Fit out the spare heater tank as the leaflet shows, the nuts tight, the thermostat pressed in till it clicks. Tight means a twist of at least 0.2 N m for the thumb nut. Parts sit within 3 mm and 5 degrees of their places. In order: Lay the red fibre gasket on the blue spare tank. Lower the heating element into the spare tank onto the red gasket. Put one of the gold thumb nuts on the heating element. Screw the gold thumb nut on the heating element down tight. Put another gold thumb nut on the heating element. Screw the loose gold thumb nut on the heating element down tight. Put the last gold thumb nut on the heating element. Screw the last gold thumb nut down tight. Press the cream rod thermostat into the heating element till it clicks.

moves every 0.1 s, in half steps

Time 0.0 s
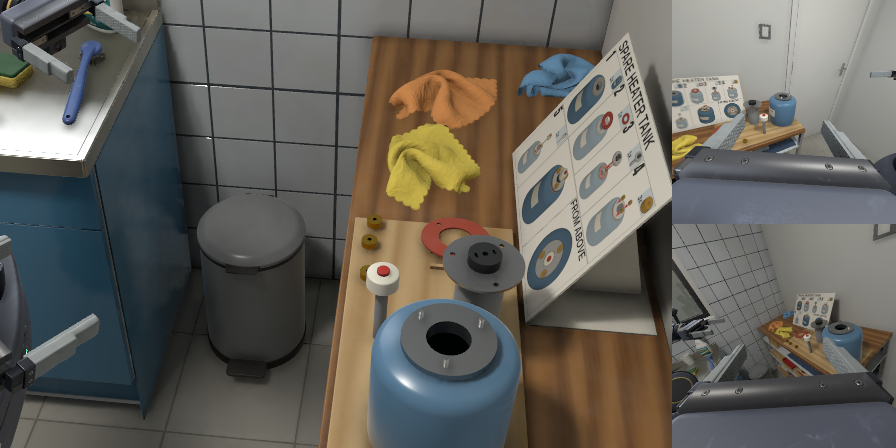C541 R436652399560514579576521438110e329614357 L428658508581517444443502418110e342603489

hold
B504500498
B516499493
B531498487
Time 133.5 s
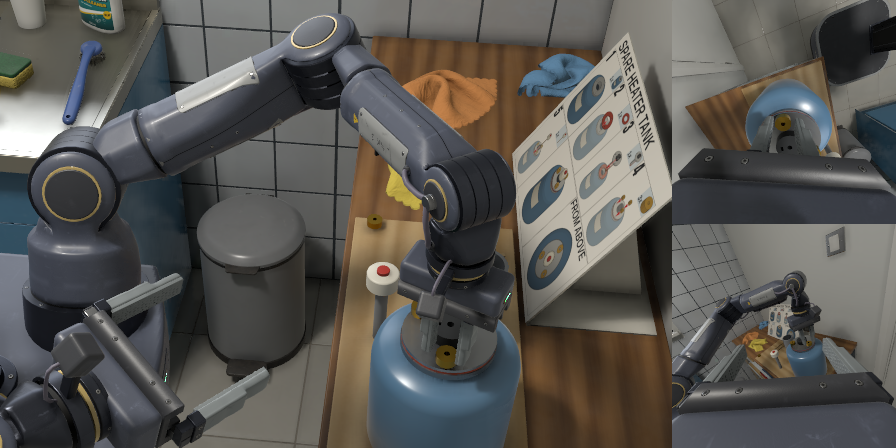C541 R476652386570514570567521429110e364614359 L533699422500600500413500549030e498648491

L495488538500478500510e488494532
L491494563500462500500e480492555
L489498581500450500500e470486570
L488500597500442500500e458480580
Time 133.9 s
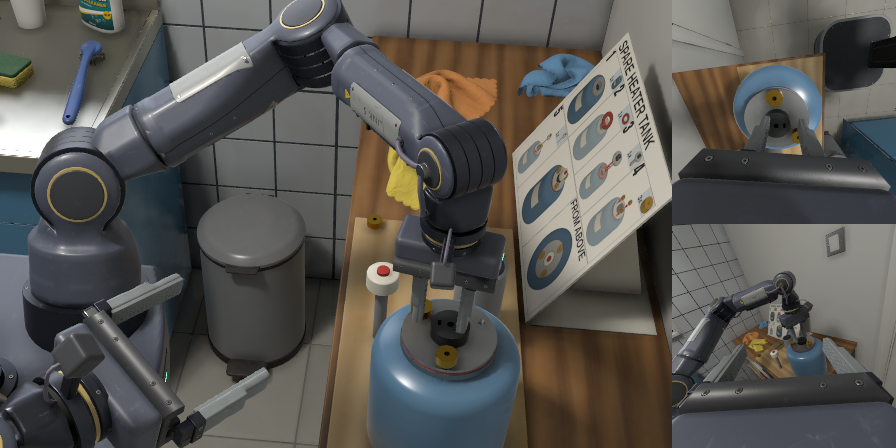C541 R476652386570514570567521429110e364614359 L532697434500600500403500525040e494645502

L487504598500440500500e453480577
L487514598500440500500e448482573
L487524598500440500500e447488570
L487536598500438500500
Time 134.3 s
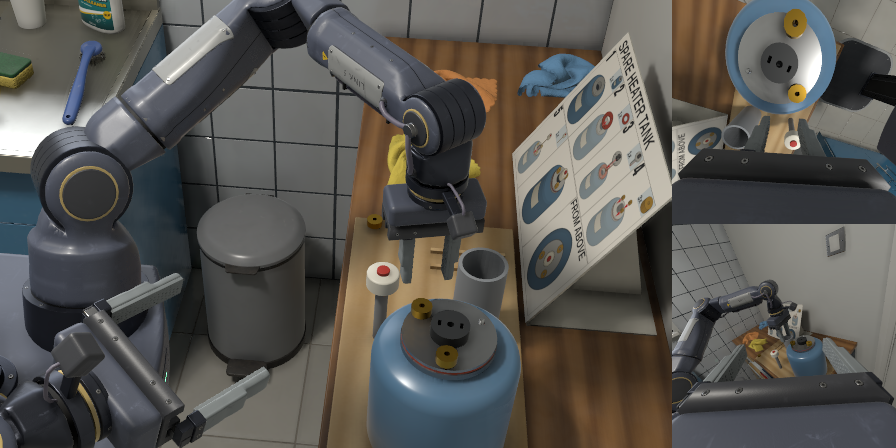C541 R476652386570514570567521429110e364614359 L529700455500600500402500480040e483642518

L487542598500438500500
L488548601500438500500
L487550598500440500500
L488548597500440500500
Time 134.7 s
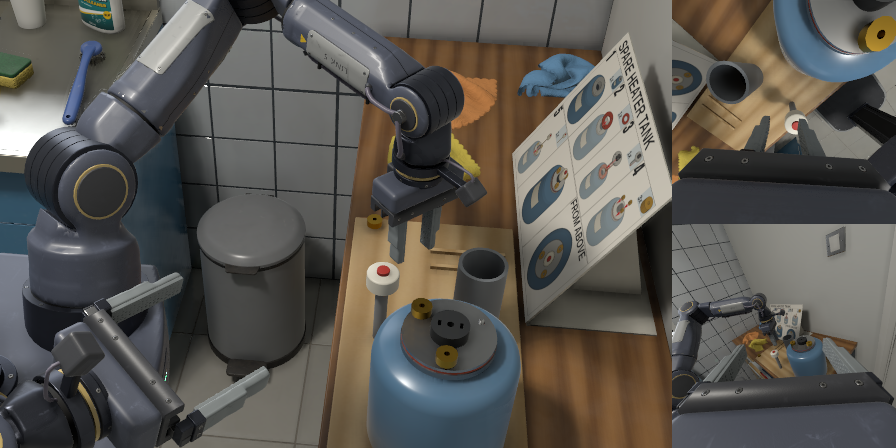C541 R476652387570514570567521429110e364614359 L527710476501600500421500439040e471640530

L486550600502438501500e451504540
L488550601502438501500
L489550599500438500500
L489550599500438500500
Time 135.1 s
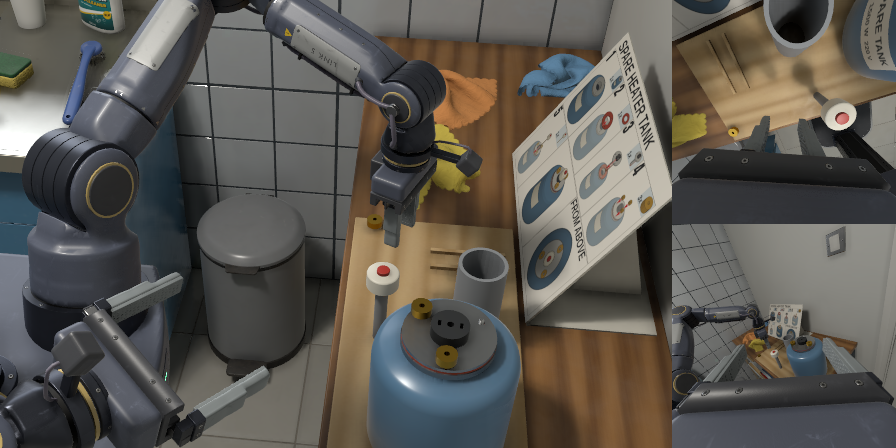C541 R476652387570514570567521429110e364614359 L525721497500600500456500410040e461641538

L486550600500438500500
L488548597501440498500e468514524
L487548598501438498500e472518524
L489548595500440500500e478520522
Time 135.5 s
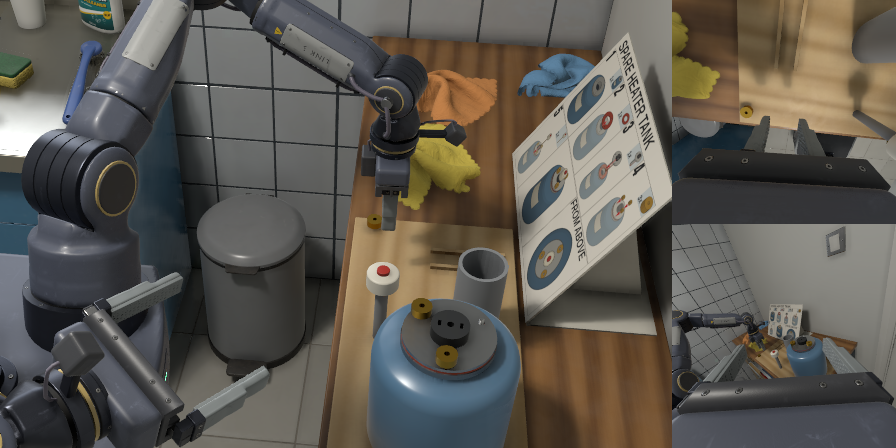C541 R476652387570514570567521429110e364614359 L522732518500600500500500400040e454643543

L489546590502444501500e482520518
L490536571502456501500
L491526554501466498500
L497512530501480498500
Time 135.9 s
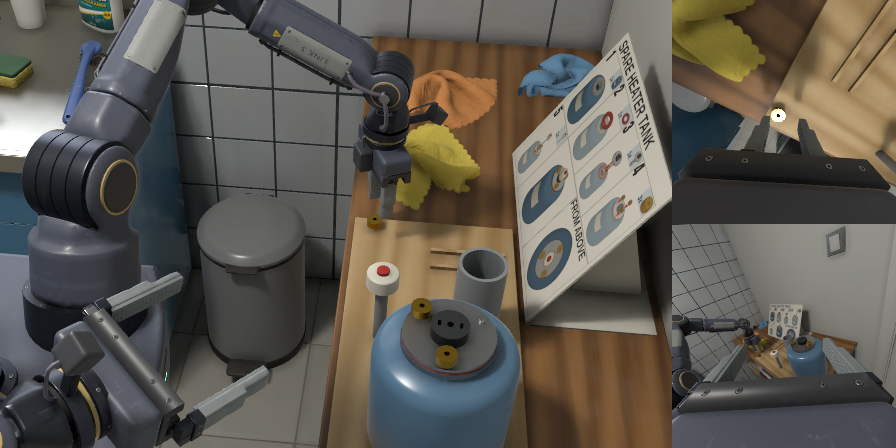C541 R476652387570514570567521429110e364614359 L520741535500600500535500406040e451647546

L498504513
L499500502
hold
L498498499500500500500
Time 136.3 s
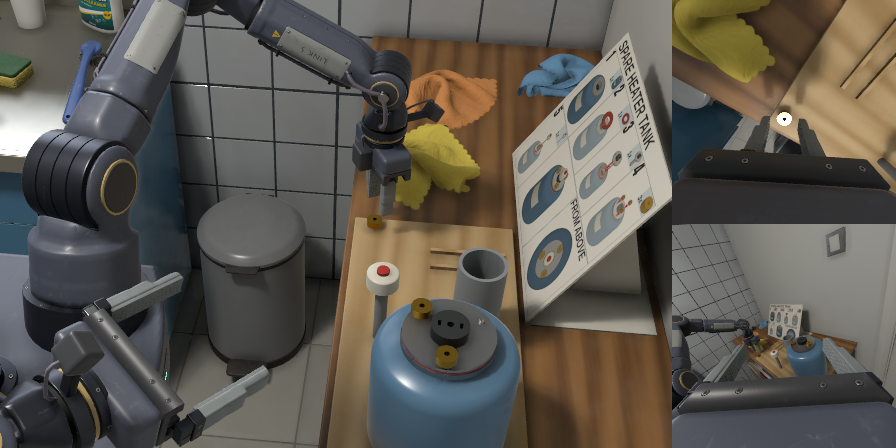C541 R476652387570514570567521429110e364614359 L520741536500600500537500407040e451648546

hold
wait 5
L499498497
L500498496
hold
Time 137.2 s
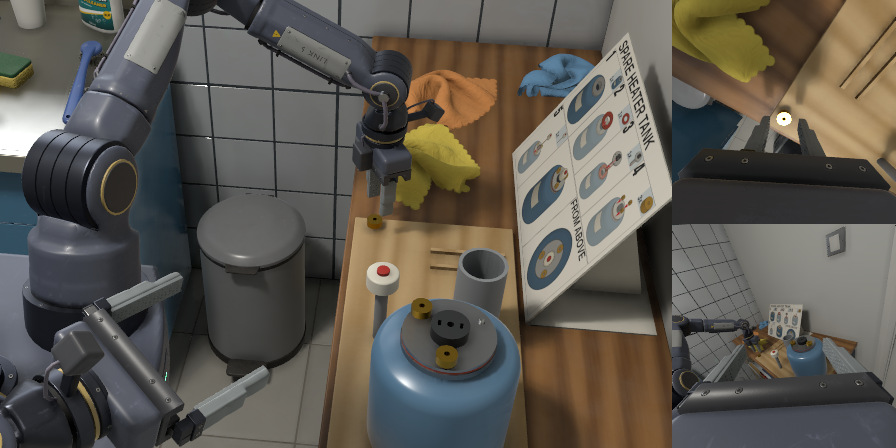C541 R476652387570514570567521429110e364614359 L520741536500600500538500407040e451648546

hold
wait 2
L499498502
hold
L499500502
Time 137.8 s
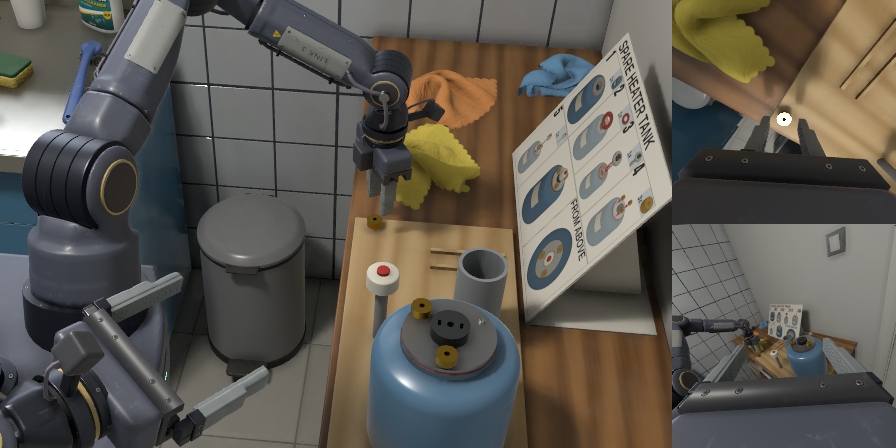C541 R476652387570514570567521429110e364614359 L520741536500600500537500407040e451648546

L497500501
hold
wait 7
L498496499
hold
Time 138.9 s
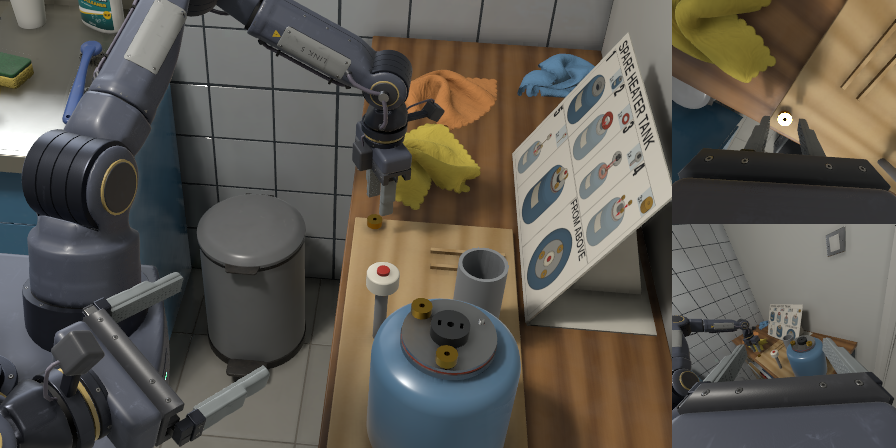C541 R476652387570514570567521429110e364614359 L520741537500600500538500407040e451648547

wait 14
L499498497
hold
hold
hold
hold
hold
hold
L499508497
L497520496
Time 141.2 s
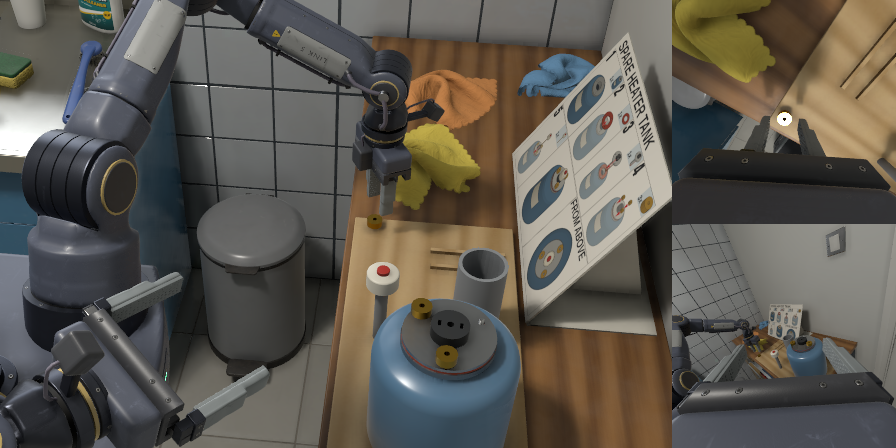C541 R476652387570514570567521429110e364614359 L520742536500600500538500407040e451648547

L496534496
L496540496
L497534496
L499520497
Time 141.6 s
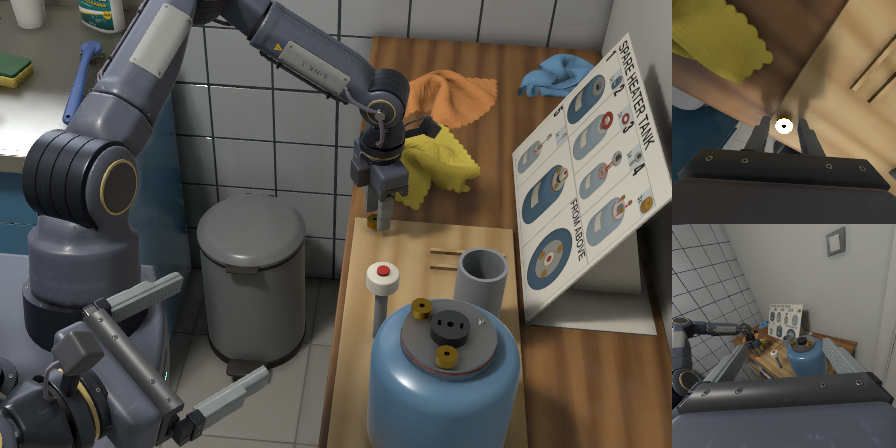C541 R476652387570514570567521429110e364614359 L520750536500600500537500407040e453652548

L498508499
hold
hold
L499498497500500500460
hold
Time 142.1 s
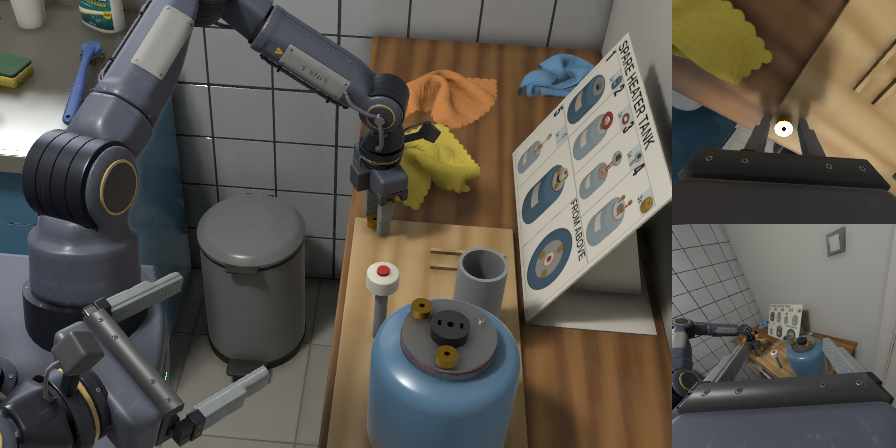C541 R476652387570514570567521429110e364614359 L520751536500600500538500407040e453653548

hold
hold
hold
hold
L498496499
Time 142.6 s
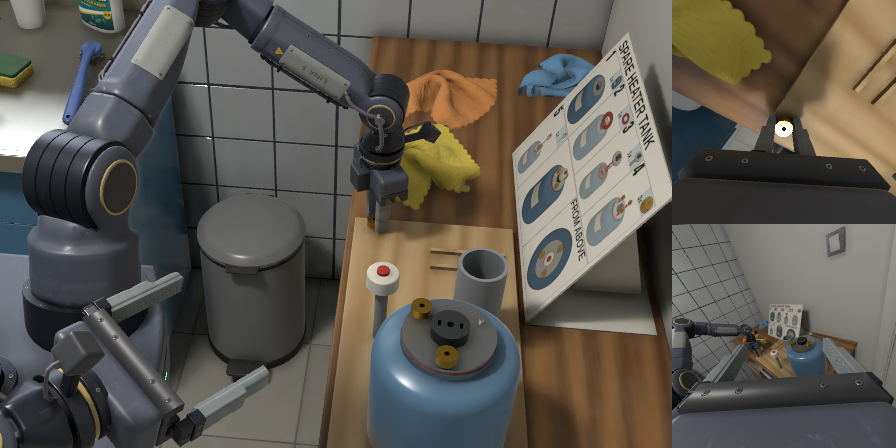C541 R476652387570514570567521429110e364614359 L520751536500600500538500407023e453653548

L498490499
L498484499
L499478497
L501474494500498500500
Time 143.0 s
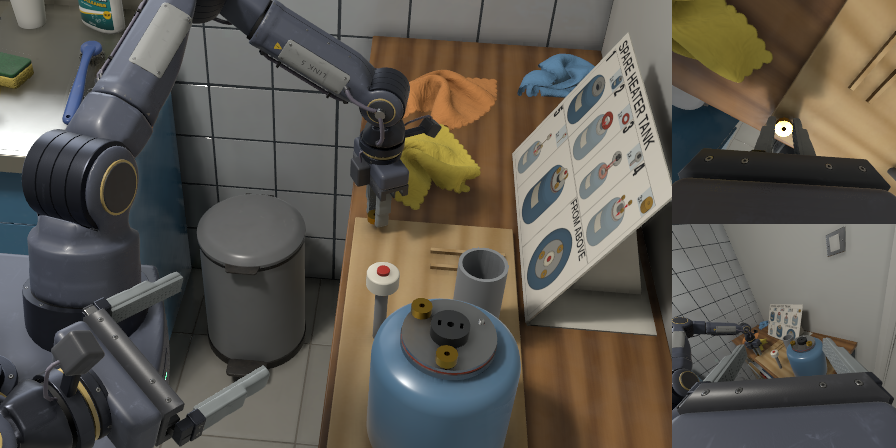C541 R476652387570514570567521429110e364614359 L520748535500600500538500407023e453651547

L504470478502494501500
L509466460502490501500
L517458439500484500500
L521450421498480499500e523474476
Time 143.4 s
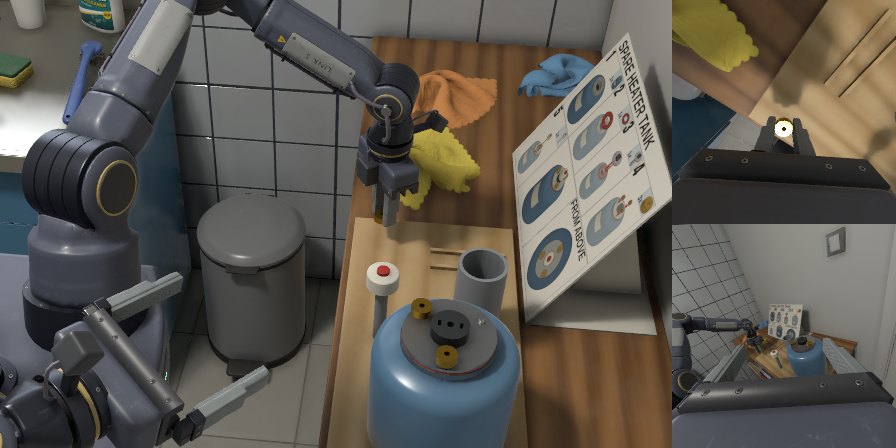C541 R476652387570514570567521429110e364614359 L522740526500600500546500411023e455646544

L523442409500476500500e530472470
L523440404500476500500e532472467
L525440405500476500500
L524442407500476500500
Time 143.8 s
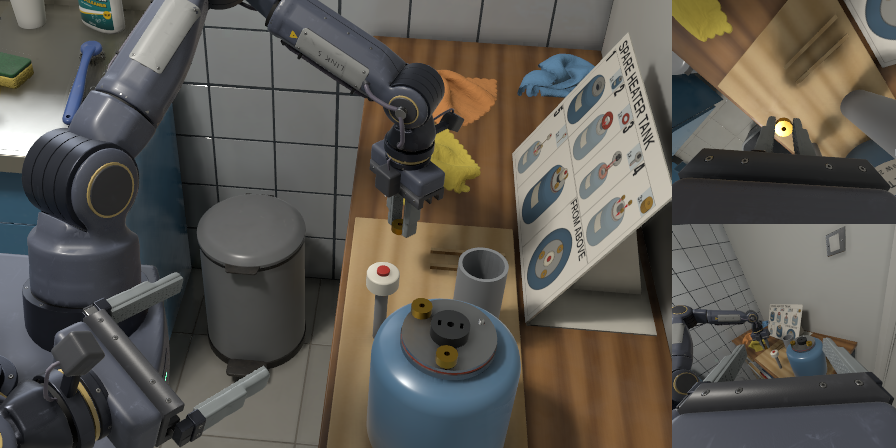C541 R476652387570514570567521429110e364614359 L528728506500600501561501421023e461640537

L524440407500476500500
L525440405500476500500
L525440405500474500500
L524442407500474500500
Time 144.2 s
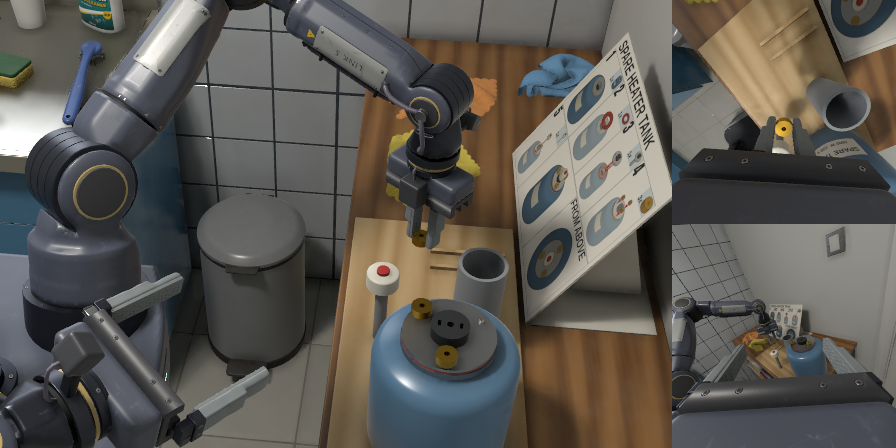C541 R476652387570514570567521429110e364614359 L533715486500600501575501433023e469635527

L522440406500476500500
L524442407500476500500e540494451
L525442405498476499500e542498447
L525442405498476499500e543496441
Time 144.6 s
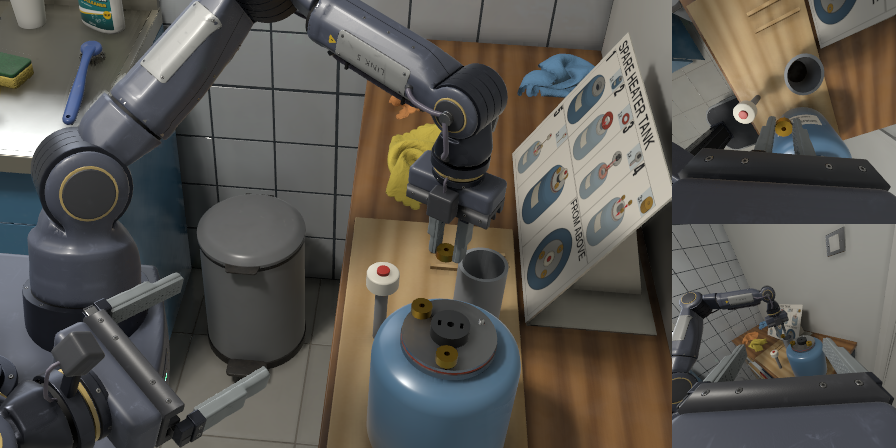C541 R476652387570514570567521429110e364614359 L539703466500600500585501448023e478633516

L524446407500476500500e541496435
L523454404500474500500e542502429
L521472408500476500500
L520488419500478500500
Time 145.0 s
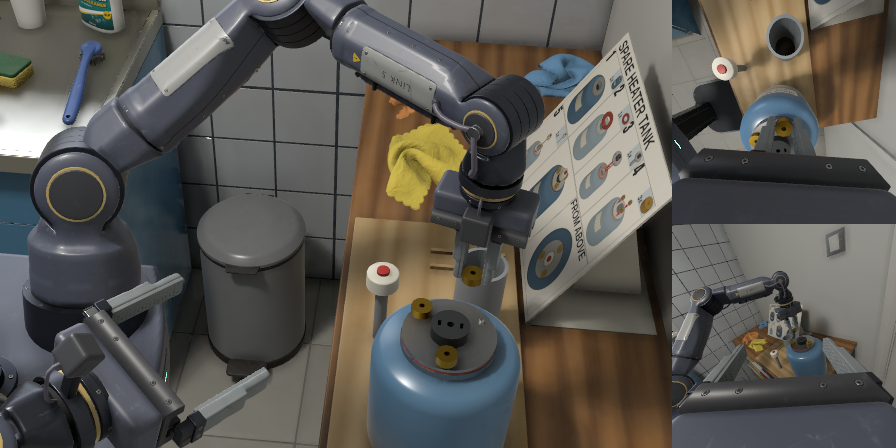C541 R476652386570514570567521429110e364614359 L544695446499600501593501464023e486633502

L516504436500484500500
L510516458499490497500
L504520482499494497500
L501516494
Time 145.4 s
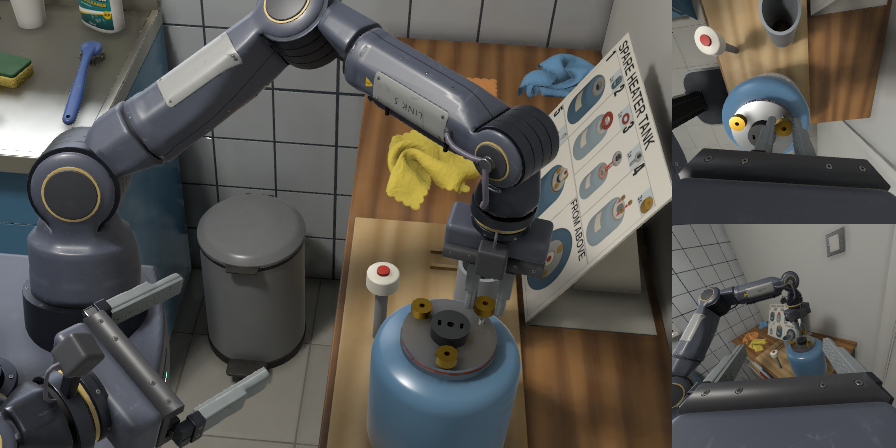C541 R476652386570514570567521429110e364614359 L546699439500600500596500471023e491636494

L498508499
L497504501
hold
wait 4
L498498504
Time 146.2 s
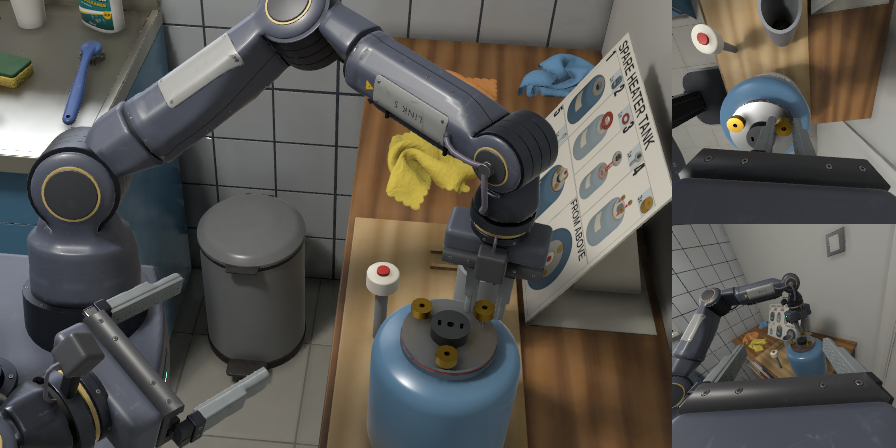C541 R476652386570514570567521429110e364614359 L546700438500600500596500471023e491636494

hold
hold
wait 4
L497500501
L496502500
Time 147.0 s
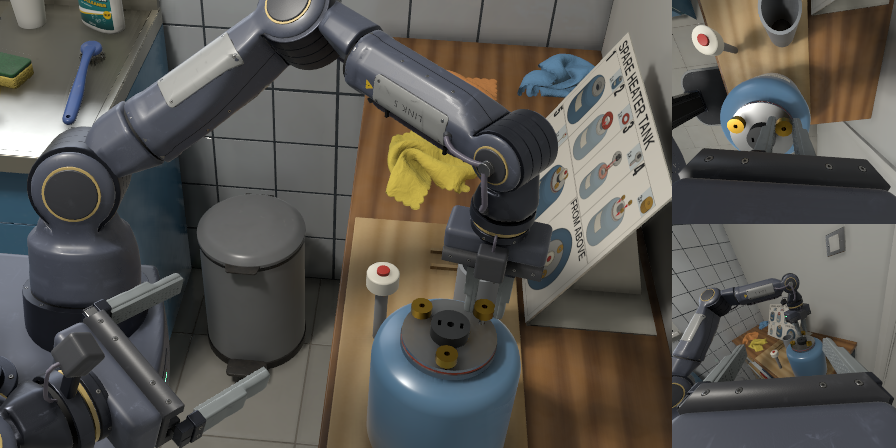C541 R476652386570514570567521429110e364614359 L546700439500600500596500471023e491636494

L497504501
L497504501
L497506501
L497506501
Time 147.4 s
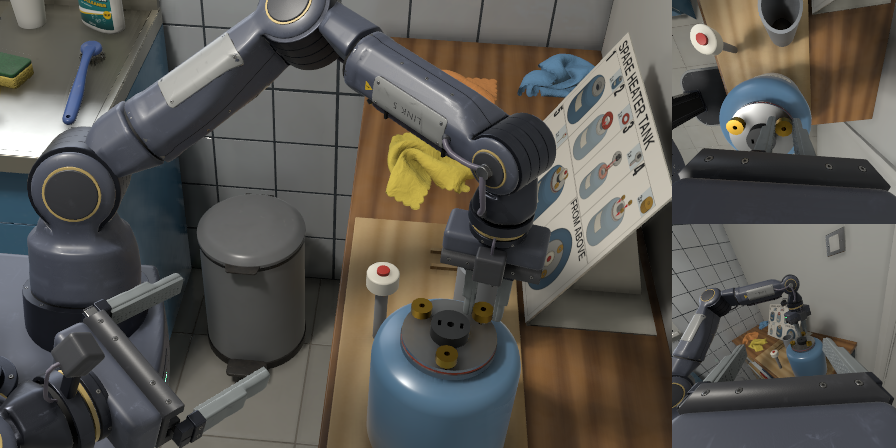C541 R476652386570514570567521429110e364614359 L546701439500600500596500471023e491636494

L499504502
L498502499
hold
hold
